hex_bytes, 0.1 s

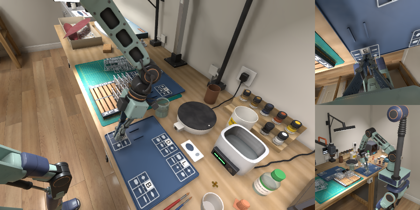R -122 505 365, -39 89 -23, 50 0 -86, 3. Base. Camera 1338, 4 68 73, 100 -6 0

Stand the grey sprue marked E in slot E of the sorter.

7D07AF7787F4865806FFF800800800
